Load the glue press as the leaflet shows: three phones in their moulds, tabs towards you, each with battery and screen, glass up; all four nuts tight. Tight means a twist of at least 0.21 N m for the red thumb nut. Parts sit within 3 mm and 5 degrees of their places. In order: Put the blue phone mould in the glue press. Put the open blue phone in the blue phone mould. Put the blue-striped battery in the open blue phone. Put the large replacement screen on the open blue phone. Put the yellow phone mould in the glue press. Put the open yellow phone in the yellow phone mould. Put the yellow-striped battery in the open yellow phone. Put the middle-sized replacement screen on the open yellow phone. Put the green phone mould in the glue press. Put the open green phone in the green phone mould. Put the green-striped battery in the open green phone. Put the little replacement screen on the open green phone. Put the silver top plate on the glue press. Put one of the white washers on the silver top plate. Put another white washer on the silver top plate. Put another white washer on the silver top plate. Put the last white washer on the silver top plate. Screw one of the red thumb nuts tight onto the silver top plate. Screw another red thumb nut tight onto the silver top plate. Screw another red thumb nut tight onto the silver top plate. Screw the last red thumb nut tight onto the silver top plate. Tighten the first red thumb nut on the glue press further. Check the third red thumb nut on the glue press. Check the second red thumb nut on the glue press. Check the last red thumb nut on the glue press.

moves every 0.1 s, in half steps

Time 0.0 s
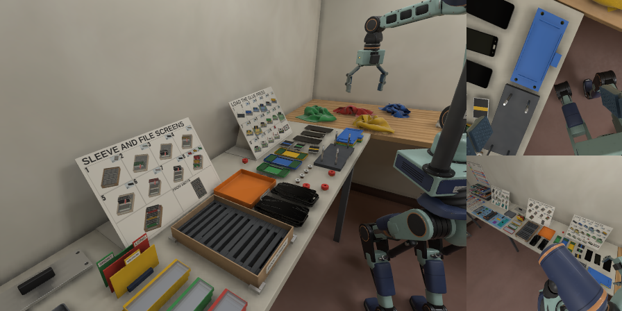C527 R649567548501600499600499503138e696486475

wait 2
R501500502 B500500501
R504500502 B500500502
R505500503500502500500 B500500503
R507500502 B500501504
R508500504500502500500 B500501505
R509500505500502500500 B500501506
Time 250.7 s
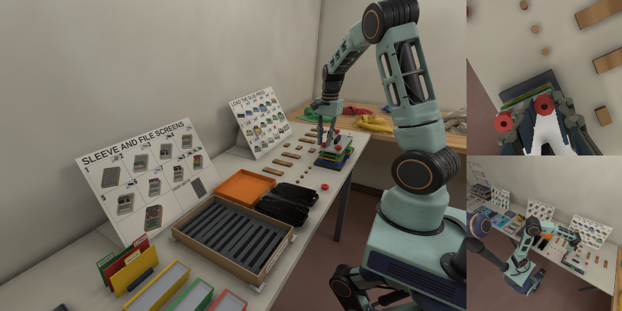C527 R591606496500600500439500579025e590496418

R500502500501612502500
R500502500500610500500
R500502500500612500500e470508498
R500502500501612502500
R500502500501610502500
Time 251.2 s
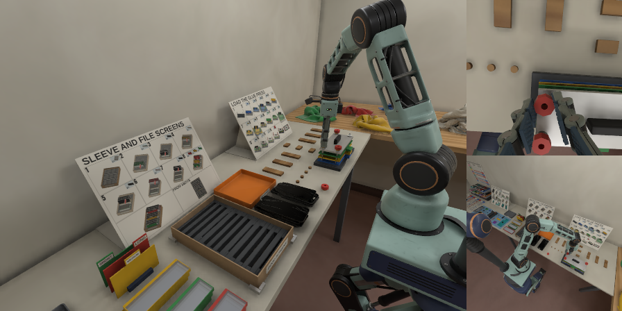C527 R590606496500600500539500592025e583497417

R500502500498612501500e466512499
R500502500498612501500
R500502500498612501500
R499502498498610501500e460516501
R499502498500608500500
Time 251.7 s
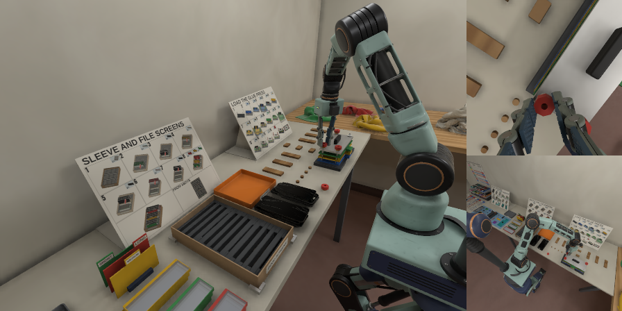C527 R591606496500600500599500512025e574501417

R499502498498612501500
R499502498498612501500e457526503
R499502498500610500500
R499502498500610500500
R499502498500610500500e455534505
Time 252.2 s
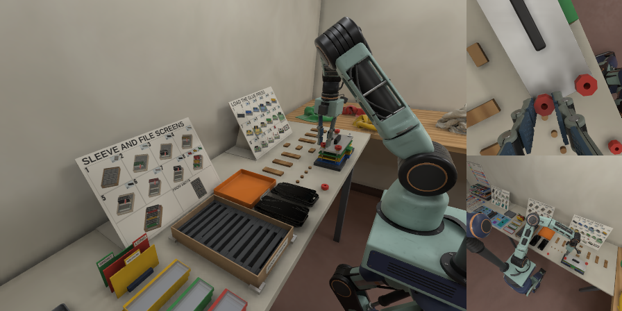C527 R591606496501600500559500419025e562507418

R499504498500610500500
R499504498500610500500e457540506
R499504498500612500500
R499504498500612500500e461542508
R499504498501610502500
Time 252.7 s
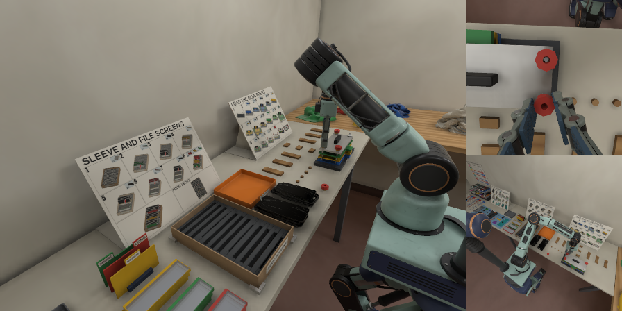C527 R591606496500600500459500409025e551518420

R499504498501612502500e465546510
R499504498500604500500
R500504500500564500500
R500504500500522500500
hold
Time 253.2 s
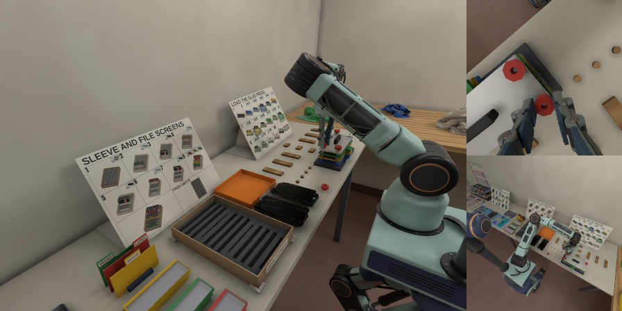C527 R591606496500600500414500449025e545526421

hold
R500504500500498500515
R500504500500498500513
hold
hold
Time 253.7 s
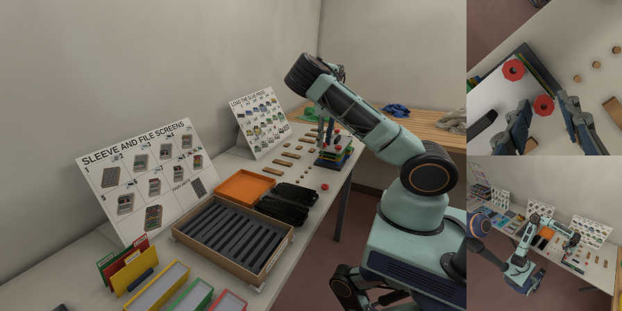C527 R590606496500600500414500448038e545526421

R500500500500492500500
R500500500499454498500
R500500500499412498500e523468494
R500498500500394500500
R500498500500390500500e534460491
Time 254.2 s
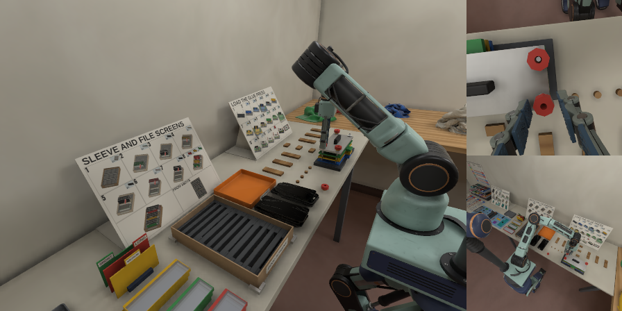C527 R590607496500600500455500411038e550520420

R502500499500390500500
R500500500500390500500
R500498500500388500500e538464493
R500498500500388500500
R500500500500390500500
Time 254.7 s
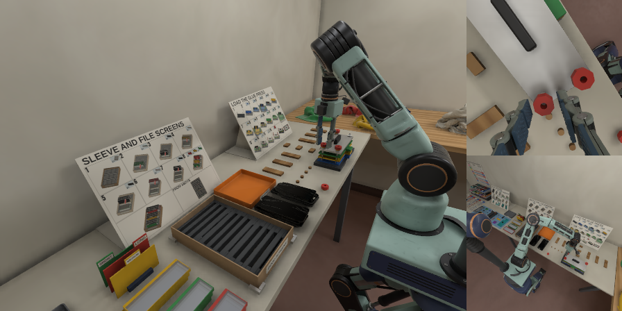C527 R590607496500600500564500423038e560509418

R500500500500390500500e540470496
R500500500502390499500
R498500501502390499500
R501498502500390500500
R501498502500390500500e537482502
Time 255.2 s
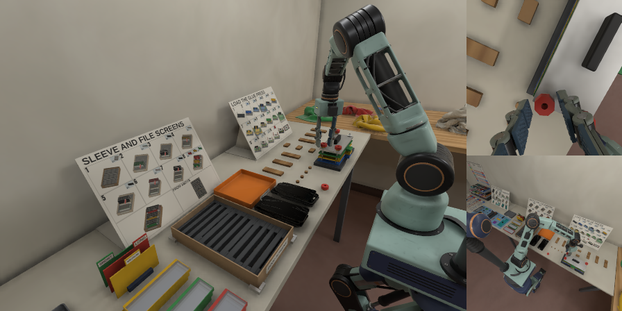C527 R591606496500600500598500518038e573501417

R500500500500390500500
R499500498500390500500
R500500500500390500500
R500500500502390499500
R500498500502388499500e526492500
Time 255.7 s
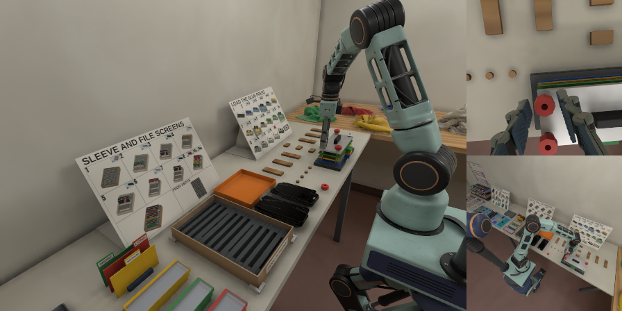C527 R590607496500600500533500595038e582498417

R500498500500390500500
R497500500500390500500
R500500500502390499500
R500500500502390499500
R500500500500390500500
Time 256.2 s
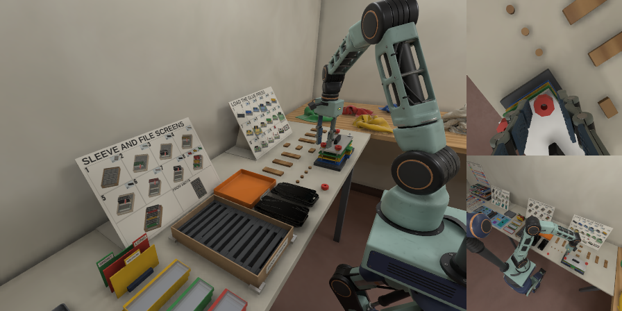C527 R590606496500600500433500575038e589496418

R500500500500390500500e515498503
R500500500500398500500
R500500500500436500500
R501500502500478500482
hold
